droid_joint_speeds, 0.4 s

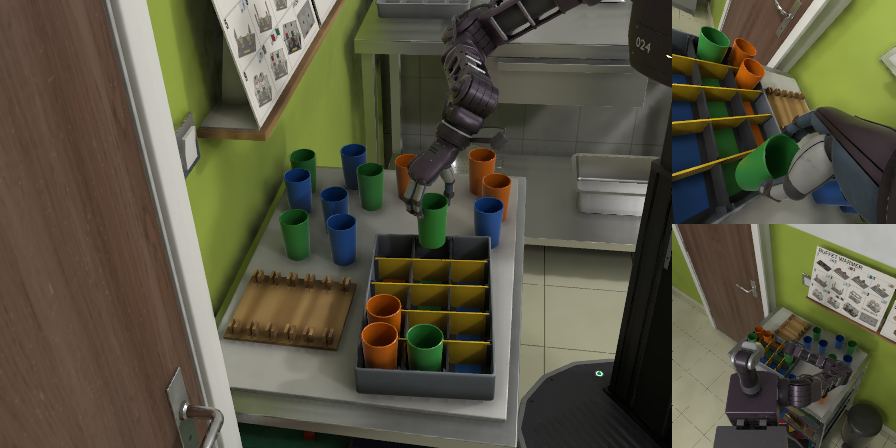R joints 42 43 -65 116 23 -76 63, 474 -114 156, 0 0 -100, 100 7 0, 47, tips 13 8 105, 20 68 105, 6 67 105, -8 34 48, -18 34 44. Torso joints 850. Base. Camera 1060 858 934, -31 -75 -58, -90 43 -7

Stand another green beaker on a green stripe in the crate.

[-0.16, -0.08, -0.06, -0.25, -0.20, 0.25, 0.01, 0.61, 0.000, 0.000, 0.000, 0.000, 0.000, 0.000, 0.000, 0.000, 0.000, 0.000, 0.000, 0.000, 0.000, 0.000, 0.000, 0.000, 0.000, 0.000, 0.000]
